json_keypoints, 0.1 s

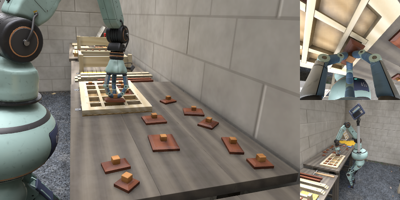R 293 230 65, -7 -15 -99, -1 -99 15, 15, tips 0 -14 143, 14 7 144, -15 7 144. Base. Camera 125 -785 388, 29 90 -32, 96 -29 4
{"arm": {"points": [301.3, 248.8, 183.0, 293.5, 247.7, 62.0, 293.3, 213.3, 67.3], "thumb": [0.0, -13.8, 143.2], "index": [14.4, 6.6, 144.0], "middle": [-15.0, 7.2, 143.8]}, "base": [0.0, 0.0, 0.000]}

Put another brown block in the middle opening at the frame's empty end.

{"arm": {"points": [301.7, 248.7, 181.8, 293.8, 240.3, 61.9, 293.6, 220.6, 65.0], "thumb": [0.0, -2.8, 137.2], "index": [-14.5, -1.6, 125.0], "middle": [13.0, -1.8, 124.9]}, "base": [0.0, 0.2, 0.000]}
